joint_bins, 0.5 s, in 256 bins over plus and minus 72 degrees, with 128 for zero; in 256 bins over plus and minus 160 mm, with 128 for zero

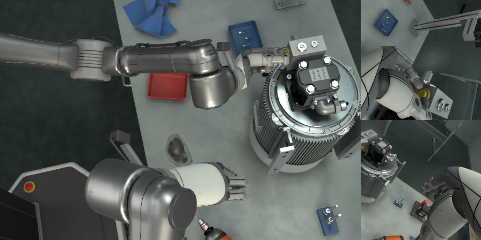R joints 87 68 -48 112 -102 95 -119, 556 -182 675, 0 0 -100, 100 0 0, 104, tips 9 -10 133, 25 112 135, 7 113 135, -11 113 131. L joints 45 8 -14 87 157 82 -3, 837 123 474, 100 -3 -1, -2 -65 76, 8, tips 17 -34 123, 19 -67 124, 7 -48 67, -11 -47 61. Torso joints 883. Camera 519 -333 1492, 4 33 -94, 97 -22 -4

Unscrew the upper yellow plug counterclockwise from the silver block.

128 128 128 128 128 128 128 255 128 128 128 128 128 128 128 128 128 128 128 128 129 129 125 128 124 129 126 26 127 138 132 126 118 132 128 128 128 128 128 128 128
